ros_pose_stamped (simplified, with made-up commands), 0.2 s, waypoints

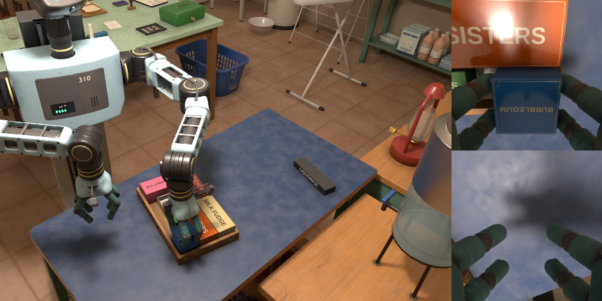R 494 -43 115, 0 0 -100, -22 -98 0, 34, tips 18 -25 132, 19 25 131, -19 25 131, -19 -25 131. L 619 141 69, 9 1 -100, 100 5 9, 48, tips 19 32 130, 19 -32 131, -19 -32 131, -19 32 131. Base. Camera 1276 -139 913, -67 40 -62, 47 88 5
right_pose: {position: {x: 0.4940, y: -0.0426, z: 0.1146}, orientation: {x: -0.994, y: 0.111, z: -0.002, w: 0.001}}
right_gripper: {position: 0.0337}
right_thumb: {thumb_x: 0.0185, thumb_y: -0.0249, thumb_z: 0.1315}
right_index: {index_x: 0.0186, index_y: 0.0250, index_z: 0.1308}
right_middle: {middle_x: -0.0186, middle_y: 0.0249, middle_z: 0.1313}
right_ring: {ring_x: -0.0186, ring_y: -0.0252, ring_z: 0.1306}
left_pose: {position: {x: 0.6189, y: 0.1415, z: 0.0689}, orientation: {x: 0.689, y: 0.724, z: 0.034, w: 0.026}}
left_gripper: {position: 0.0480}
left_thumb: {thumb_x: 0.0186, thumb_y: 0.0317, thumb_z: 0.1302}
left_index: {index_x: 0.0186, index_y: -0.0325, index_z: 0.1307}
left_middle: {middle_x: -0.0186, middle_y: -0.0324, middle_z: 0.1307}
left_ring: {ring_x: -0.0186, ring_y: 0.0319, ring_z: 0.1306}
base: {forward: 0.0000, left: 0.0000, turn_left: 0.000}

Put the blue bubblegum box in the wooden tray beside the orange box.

right_pose: {position: {x: 0.4939, y: -0.0426, z: 0.1147}, orientation: {x: -0.994, y: 0.111, z: -0.002, w: 0.001}}
right_gripper: {position: 0.0333}
right_index: {index_x: 0.0186, index_y: 0.0246, index_z: 0.1316}
right_middle: {middle_x: -0.0186, middle_y: 0.0248, middle_z: 0.1314}
right_ring: {ring_x: -0.0186, ring_y: -0.0253, ring_z: 0.1305}
left_pose: {position: {x: 0.6186, y: 0.1418, z: 0.0642}, orientation: {x: 0.689, y: 0.724, z: 0.018, w: 0.014}}
left_gripper: {position: 0.0330}
left_thumb: {thumb_x: 0.0186, thumb_y: 0.0194, thumb_z: 0.1278}
left_index: {index_x: 0.0186, index_y: -0.0131, index_z: 0.1261}
left_middle: {middle_x: -0.0186, middle_y: -0.0133, middle_z: 0.1261}
left_ring: {ring_x: -0.0186, ring_y: 0.0142, ring_z: 0.1269}
base: {forward: -0.0001, left: 0.0002, turn_left: 0.000}
